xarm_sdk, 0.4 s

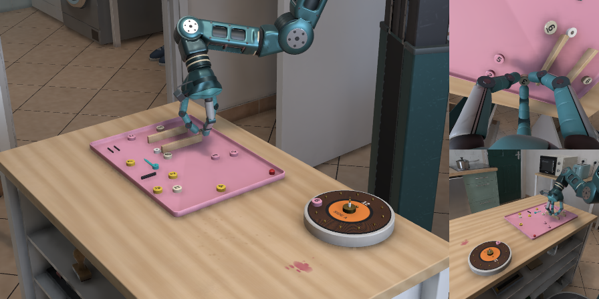R 450 51 64, 0 0 -100, 28 -96 0, 18, tips 0 -17 152, 15 9 152, -16 9 152. Base. Camera 684 1746 860, -15 -88 -45, -98 18 -2
arm.set_servo_cartesian([450.2, 51.3, 64.1, 179.9, -0.2, 16.0])
arm.set_gripper_position(105)
arm.move_thumb(0.0, -16.7, 151.8)
arm.move_index(15.3, 8.8, 152.0)
arm.move_middle(-15.5, 9.0, 151.9)
base.move(0.0, 0.0, 0.0)

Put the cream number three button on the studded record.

arm.set_servo_cartesian([392.9, 144.8, 91.5, 180.1, 0.3, 5.6])
arm.set_gripper_position(18)
arm.move_thumb(0.0, -14.1, 150.8)
arm.move_index(10.8, 6.1, 150.8)
arm.move_middle(-11.9, 7.2, 150.5)
base.move(-0.1, 0.0, 0.0)
